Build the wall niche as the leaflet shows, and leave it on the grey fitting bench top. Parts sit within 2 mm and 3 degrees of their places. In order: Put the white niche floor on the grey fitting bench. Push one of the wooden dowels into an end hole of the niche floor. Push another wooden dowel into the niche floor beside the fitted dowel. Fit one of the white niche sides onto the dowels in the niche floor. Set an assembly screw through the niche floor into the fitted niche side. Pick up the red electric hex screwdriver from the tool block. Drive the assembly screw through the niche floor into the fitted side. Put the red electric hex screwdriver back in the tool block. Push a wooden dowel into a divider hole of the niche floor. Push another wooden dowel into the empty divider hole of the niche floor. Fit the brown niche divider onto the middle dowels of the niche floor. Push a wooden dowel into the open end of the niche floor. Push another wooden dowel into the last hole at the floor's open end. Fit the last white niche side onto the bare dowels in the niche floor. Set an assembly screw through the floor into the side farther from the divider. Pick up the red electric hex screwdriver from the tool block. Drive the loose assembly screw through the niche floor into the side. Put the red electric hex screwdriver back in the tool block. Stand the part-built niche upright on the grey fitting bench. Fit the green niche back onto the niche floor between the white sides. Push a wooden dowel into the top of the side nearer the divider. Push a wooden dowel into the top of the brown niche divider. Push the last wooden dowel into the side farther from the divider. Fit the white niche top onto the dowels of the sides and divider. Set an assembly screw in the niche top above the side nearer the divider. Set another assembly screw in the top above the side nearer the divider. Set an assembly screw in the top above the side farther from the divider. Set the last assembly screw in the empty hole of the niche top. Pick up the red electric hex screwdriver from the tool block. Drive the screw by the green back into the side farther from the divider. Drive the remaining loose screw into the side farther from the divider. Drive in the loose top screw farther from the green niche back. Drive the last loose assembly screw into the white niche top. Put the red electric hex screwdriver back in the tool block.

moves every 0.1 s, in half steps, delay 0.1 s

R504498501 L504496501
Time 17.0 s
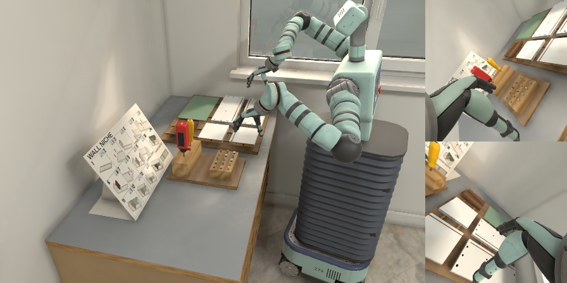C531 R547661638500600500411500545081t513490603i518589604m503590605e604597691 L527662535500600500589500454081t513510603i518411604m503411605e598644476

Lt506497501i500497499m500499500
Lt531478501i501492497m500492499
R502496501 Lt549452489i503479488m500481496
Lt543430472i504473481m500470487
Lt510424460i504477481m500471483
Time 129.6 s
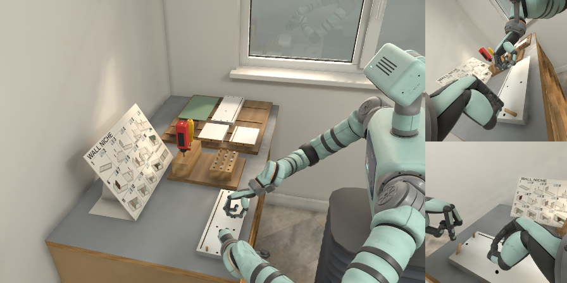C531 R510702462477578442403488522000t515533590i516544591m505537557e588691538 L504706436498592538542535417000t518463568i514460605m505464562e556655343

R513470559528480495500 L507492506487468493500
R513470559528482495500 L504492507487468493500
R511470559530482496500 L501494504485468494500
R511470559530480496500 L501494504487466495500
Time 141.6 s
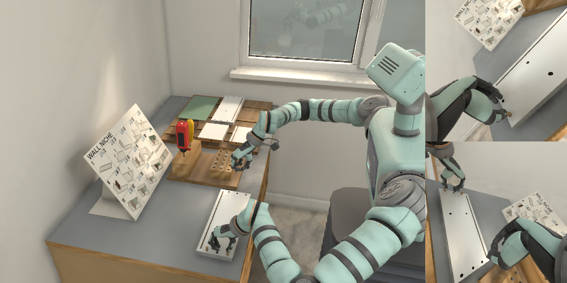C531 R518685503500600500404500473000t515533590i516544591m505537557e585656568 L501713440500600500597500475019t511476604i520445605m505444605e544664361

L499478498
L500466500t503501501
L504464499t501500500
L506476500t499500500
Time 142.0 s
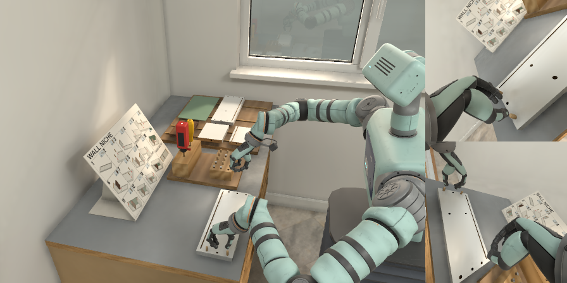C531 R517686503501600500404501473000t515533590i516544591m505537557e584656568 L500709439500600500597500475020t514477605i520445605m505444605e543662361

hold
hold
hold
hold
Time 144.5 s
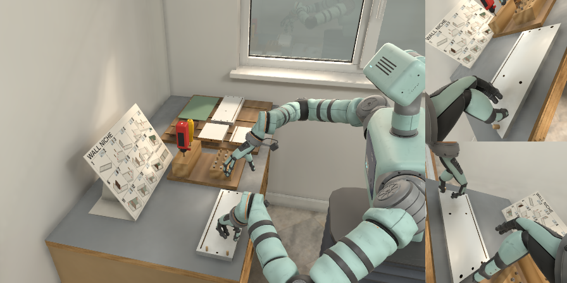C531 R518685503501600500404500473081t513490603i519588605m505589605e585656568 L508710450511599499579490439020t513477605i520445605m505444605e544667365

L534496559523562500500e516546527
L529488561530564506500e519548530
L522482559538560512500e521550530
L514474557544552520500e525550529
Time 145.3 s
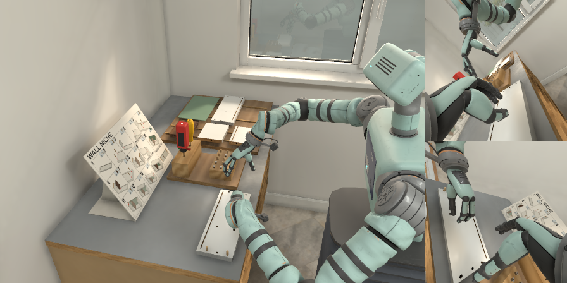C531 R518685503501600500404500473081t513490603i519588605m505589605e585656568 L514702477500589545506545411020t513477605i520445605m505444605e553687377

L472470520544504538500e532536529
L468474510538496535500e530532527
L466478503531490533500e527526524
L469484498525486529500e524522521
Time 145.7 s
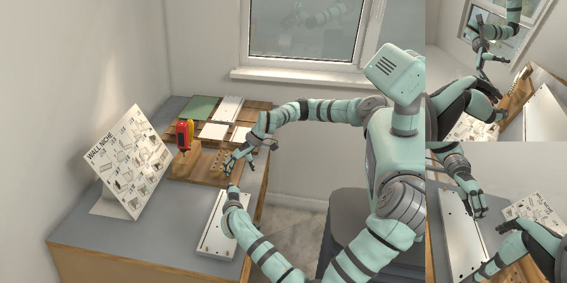C531 R518685503501600500404500473081t513490603i519588605m505589605e585656568 L507696481479568570490570429020t513477605i520445605m505444605e560695383

L474488495519486524500e522518518
L479490494512488518500e514512516
L487494495508492510500e510508511
L495496497505496505500e504504507
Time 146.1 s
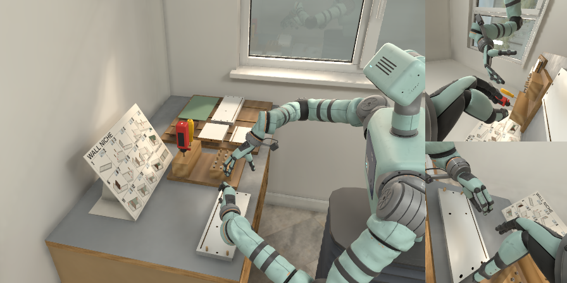C531 R518685503501600500404500473081t513490603i519588605m505589605e585656568 L500693481462554575484576437020t513477605i520445605m505444605e565699386

hold
hold
R491502510495502503500t500505501i501498500m500498500 Lt500502500i500498500m500499500
R477510523489504503500t500511501i501493500m500492500 Lt500507500i500493500m500493500
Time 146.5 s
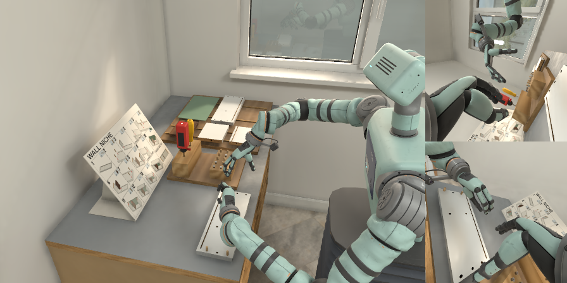C531 R517685504500600499404500473081t513490603i520588605m505589605e585656568 L500693480461553575484577438020t513477605i520444605m505444605e565699387

R468516537482506504500t500515501i500488500m500487500 Lt500512500i500488500m500488500
R459520545478508507500t500513500m500487500 Lt500512500i500488500m500488500
R459520547478508507500t500511500i500490500m500487501
R462518542480508505500t499512500i500488500m500488500
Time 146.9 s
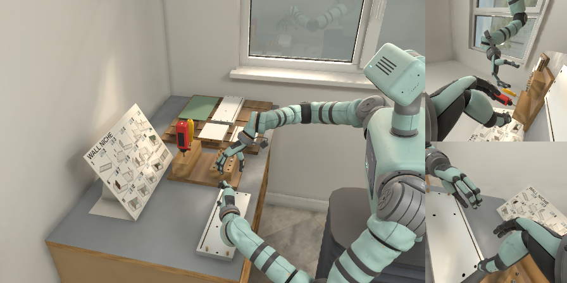C531 R509690512497599485403494479058t513505605i520575605m505576605e589661570 L500693480461553575484577438043t513488605i520433605m505432605e565699387

R474514528486506505500t499513500i500488500m500488500
R485508519491504504500t500512500i500489500m500488500
R492502508t500504500i500494500m500494500
Rt501503499m500498499
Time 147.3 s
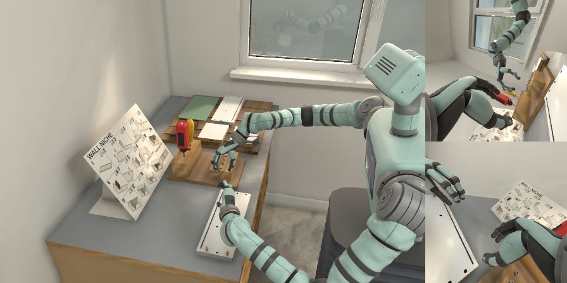C531 R503693517494597475402489483030t513519605i520562605m505561605e592664570 L500693481461553575484577438048t513491605i520431605m505430605e565699387

Rt500501500i500498500m500498500
R502496499t500503500i500495500m500495500
Rt500503500m500496500
Ri500498500m500499500
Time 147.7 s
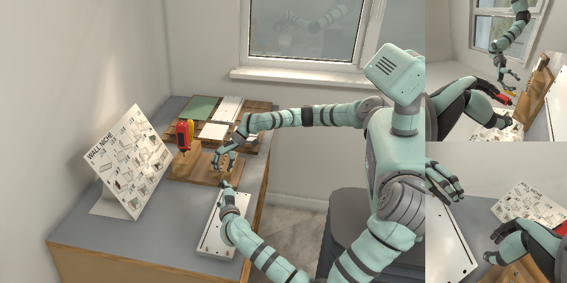C531 R503693517494597475402489483024t513521605i520558606m505558605e592665570 L500693480461553575484577438048t513491605i520430605m505430605e565699387

R503496497t500507499i500497499m500498499
Rt500501500i500499500m500499500
Rt500503499i500497499m500497499
Rt500498500i500501500m500500501
hold
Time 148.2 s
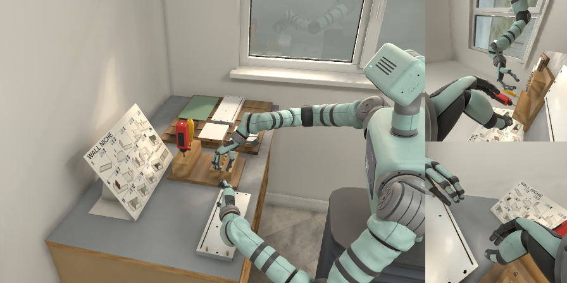C531 R503693517494597475402489483017t513525604i520554605m505555605e592665570 L500693480461553575484577438048t513491605i520430605m505430605e565699387

hold
B500498500
B500492500
R502496501 B500484500
B500475500
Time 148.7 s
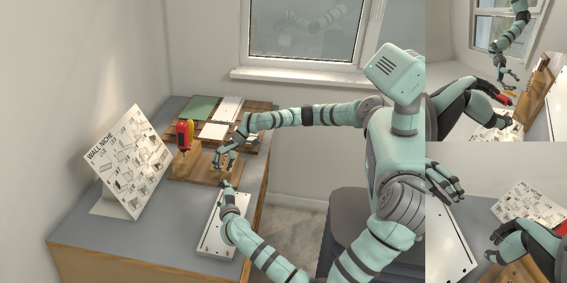C531 R503693519494597476402489483019t513524604i520556605m505556606e592665571 L500693482461553575484577438048t513491605i520430605m505430605e566699388

B500466500
B500458500
B500452500
B501447500
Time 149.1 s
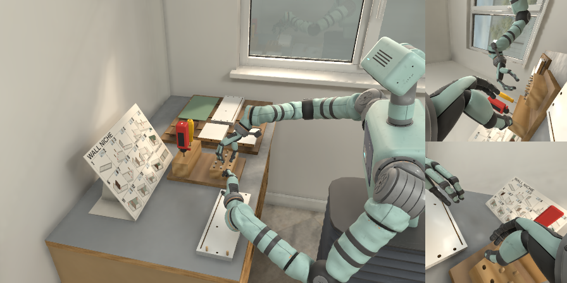C531 R508693535494597475402489483019t513524604i520556605m505556606e596664585 L504693498461553575484577438048t513491605i520430605m505430605e569699402

B501442500
B500437500
B500434500
B500433500
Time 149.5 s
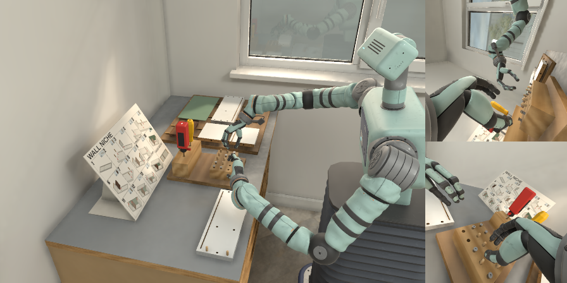C531 R514693561494597475402489483019t513524604i520556605m505556606e602664610 L510693524461553575484577438048t513491605i520430605m505430605e576699427

B500432500
B500432500
B501434500
B501437500
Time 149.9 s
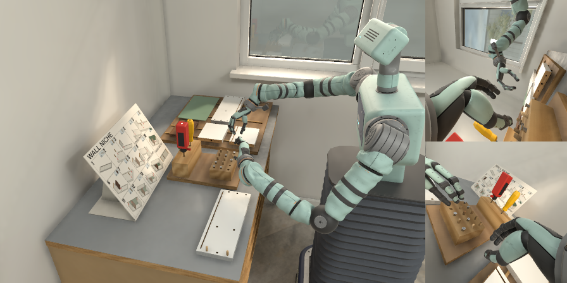C531 R522693591494597475402489483019t513524604i520556605m505556606e609664639 L518693554461553575484576438048t513491605i520430605m505430605e583699456

B500441500
B500446500
B500452500
B500458500
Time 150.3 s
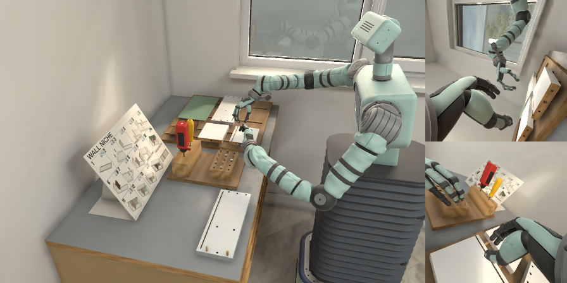C531 R528693616494597475402489483019t513524604i520556605m505556606e616664665 L524693579461553575484576438048t513491605i520430605m505430605e590699482

B500465500
B500473500
B500482500
B500491500
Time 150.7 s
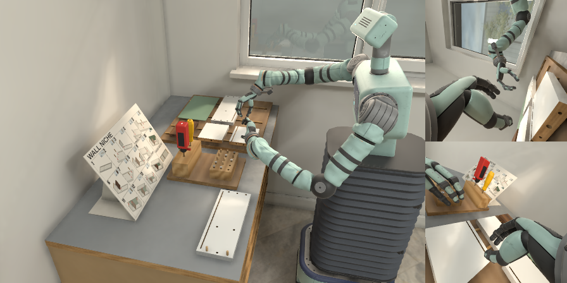C531 R531693630494597475402489483019t513524604i520556605m505556606e620664681 L528693593461553575484576437048t513491605i520430605m505430605e594699498

hold
hold
hold
hold
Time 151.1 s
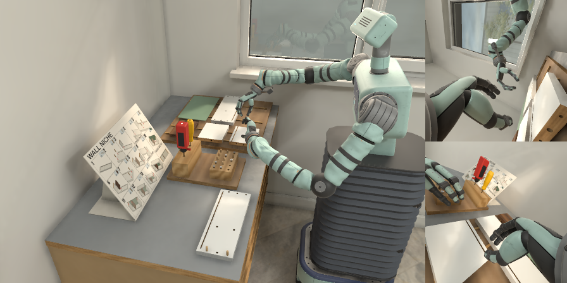C531 R531693630494597475402489483019t513524604i520556605m505556606e620664683 L528693593461553575484577438048t513491605i520430605m505430605e594699500

hold
R504512501 L504510501
R504526499 L502524499
R504528499 L503524497
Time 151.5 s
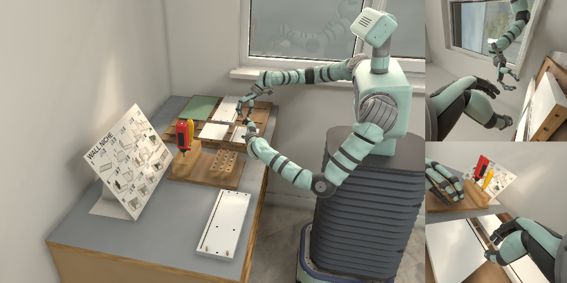C531 R532695631494597475402489483019t513524604i520556605m505556606e621665683 L528695594461553575484576438048t513491605i520430605m505430605e595700500

R502520499 L502518499
R502510501 L502510499
hold
hold
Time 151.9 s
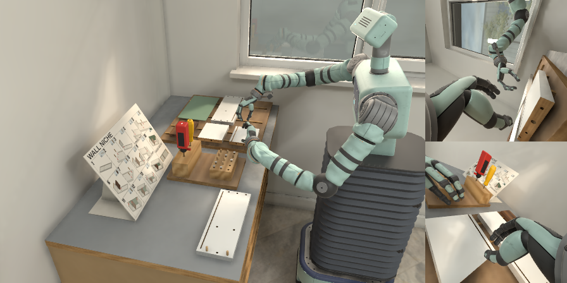C531 R532700631494597475402489483019t513524604i520556605m505556606e622668682 L528699594461553575484577438048t513491605i520430605m505430605e597701502

R502496499
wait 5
Re501520488
Re504552468
Re505572448
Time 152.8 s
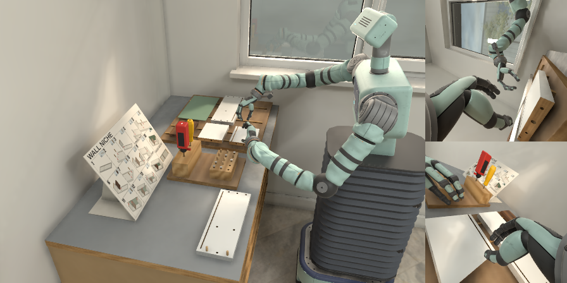C531 R532699631494597475402489483019t513524604i520556605m505556606e622669681 L528699594461553575484576438048t513491605i520430605m505430605e597701502

Re502574436
Re500570428
Re497564418
Re492554411
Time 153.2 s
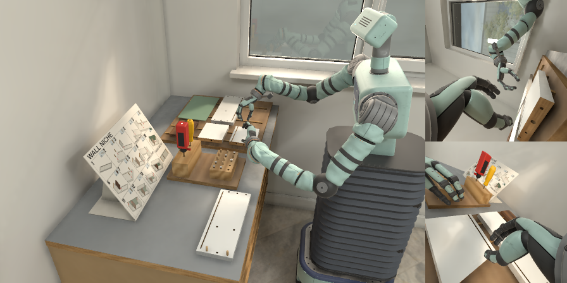C531 R532699631494596474402489483019t513524604i520556605m505556606e623685668 L528699594461553575484576438048t513491605i520430605m505430605e597701502

Re489544406
R502498499e489528425
Re493510463
hold
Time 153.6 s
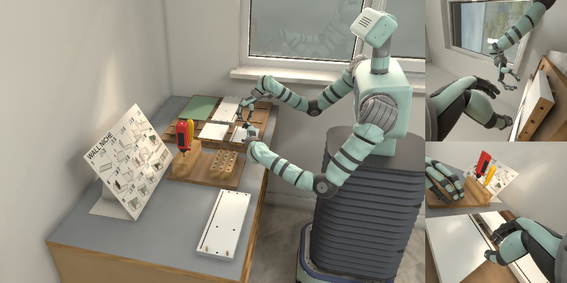C531 R532700631494596474402489483019t513524604i520556605m505556606e622695650 L528699593461553575484577438048t513491605i520430605m505430605e597701502

hold
hold
R501512498 L501506498
R499528496 L499516498
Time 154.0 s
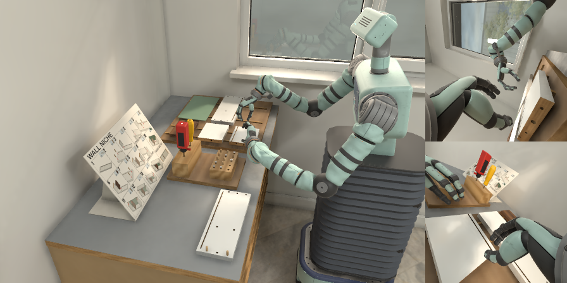C531 R532700631493597475402489483019t513524604i520556605m505556606e621695649 L528699593461553575484577438048t513491605i520430605m505430605e597701502

R499536496 L499516498
R499536496 L499510498
R501528498 L501504498
R502520499 L502502501
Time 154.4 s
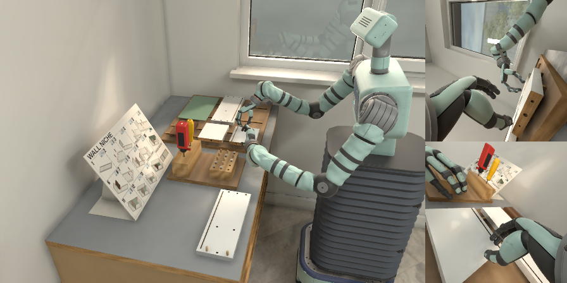C531 R531708630494597475402489483019t513524604i520556605m505556606e624697647 L528703593461553575484577438048t513491605i520430605m505430605e598702503

R502514499 L503506513
R500512500t500499501 L504510526
R500510500 L503514534
L503516536
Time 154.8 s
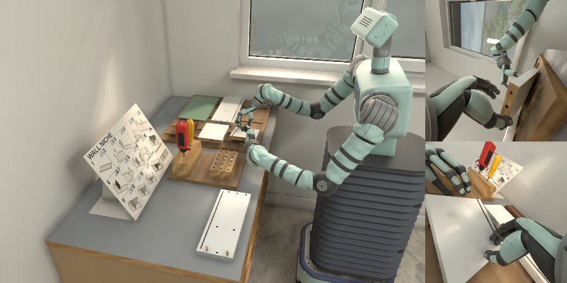C531 R531711630493597475402489483019t512523604i520556605m505555605e625698647 L528705597461553575484577438048t513491605i520430605m505430605e598702506

L503514530
L503510521e493498513
L501502511e493496502
R501504496t501499500 Le496498499
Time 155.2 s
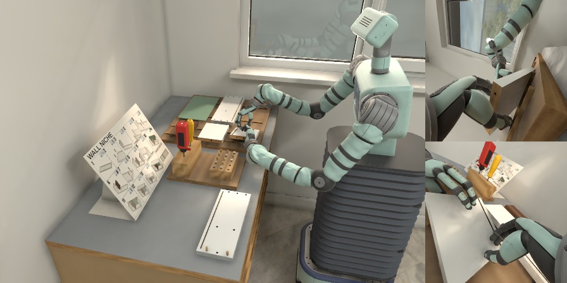C531 R531711630494597475402489483019t512523604i520556605m505555605e625698647 L529708603461553575484577438048t513491605i520430605m505430605e597702511

hold
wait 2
L501498498
Ri500500501 L499498498
Rt502500501m501502500
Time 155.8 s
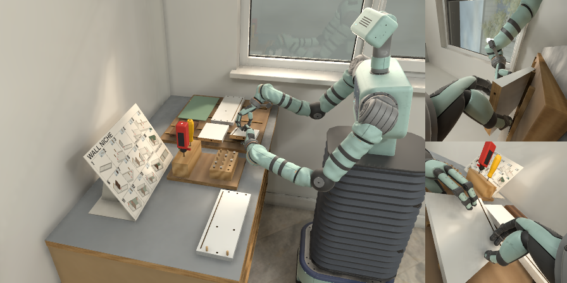C531 R531711630493597475402489483020t512523604i520555605m505555605e625698647 L528708603461553575484576438048t513491605i520430605m505430605e597702511

hold
hold
Rm499500500
Rm499499500 Lt500496500i500503500m500503500
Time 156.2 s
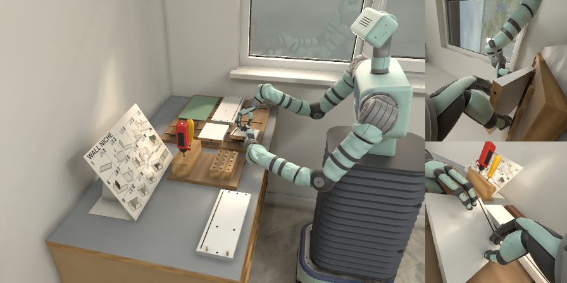C531 R531711630493597475402489483020t512523605i520555606m506557605e625698647 L528708603461553575484576438048t513491605i520430605m505430605e597702511

Lt500494500i500505500m500505500
Rt502499500i501501500 Li500505500m500505500
Lt500495500i500505500m500505500
Lt500496500i500505500m500505500
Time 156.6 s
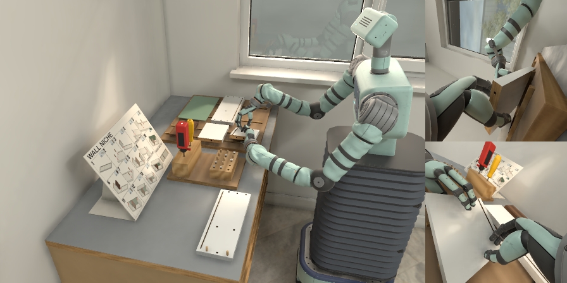C531 R531711630493597475402489483020t512523605i520555606m505556605e625698647 L528708603461553575484576438038t513486605i520435605m505435605e597702511

Ri500501500 Lt500496500i500505500m500505500
Lt500496500i500505500m500505500
Lt500495500i500505500m500505500
Ri500501500 Lt500495500i500505500m500505500
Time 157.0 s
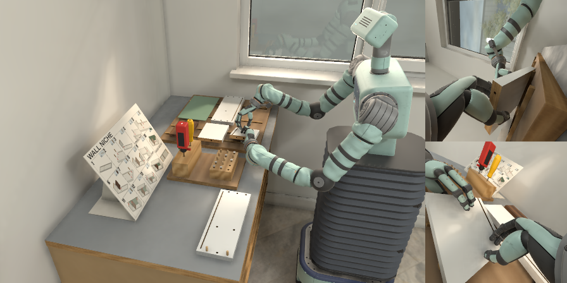C531 R531711630493597475402489483020t512523605i520555605m505556605e625698647 L528708603461553575484576438028t513481605i520441605m505441605e597702511

Lt500495500i500505500m500505500
Rt502499500 L501498498t500495500i500501500m500505500
Lt499500500m500505500
L501498498m500505500
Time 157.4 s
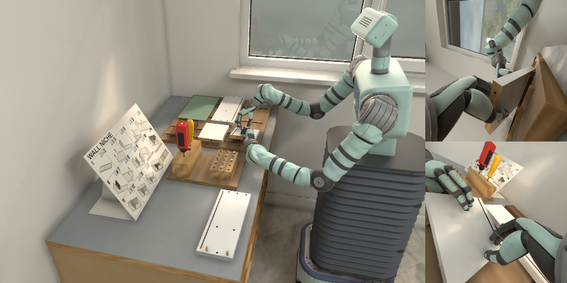C531 R531711630494597475402489483020t512523604i520555605m505556605e625698647 L528708603461553575484577438020t513477605i520443606m505447606e597702511

Rt503500500 Lt500495499i500505499m500502499
Lt501489497i499506499m500502498
Lt501485496i499507498m500504497
Lt501488496
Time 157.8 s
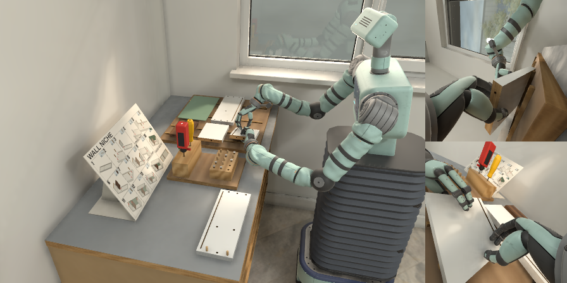C531 R531711630493597475402489483020t513523604i520555605m505556605e625698647 L528708603461553575484577438018t513476604i520444606m506447605e597702511

Lt500490497m499506498
hold
Rt501500500m501500500
Rt500500501
R502502499 L501496498
R503486503 L501488502496498501500
R506466510m499500500 L504478509489498503500
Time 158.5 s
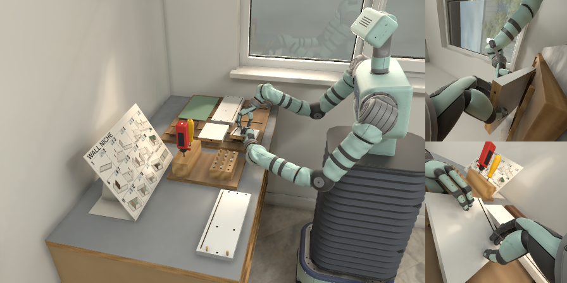C531 R531711630494597475402489483019t514524605i520556605m506556605e625698647 L528708603461553575484577438017t513475604i520444605m505447605e597702511

R516444519t499500500 L508464519482500506500
R530434528 L511450528478500507500
R549438534e514496526 L513444538473500507500
R566448538i500499500 L515442545471500507500
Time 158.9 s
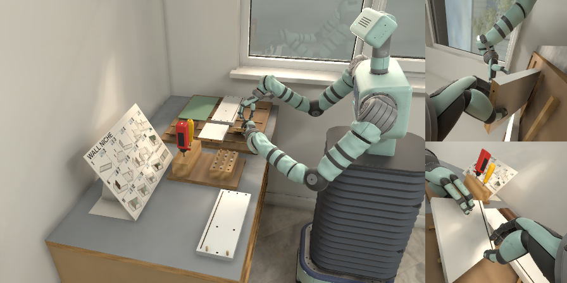C531 R536699635493597475402489483020t513523605i520556605m505556605e624696652 L529700608458562567481566427015t513475604i520446605m505448605e590698507

R574454540 L515448545471500507500
R575454538 L515458545471500507500
R567458534 L514466543471500507500
R556466529 L513472538471500507500
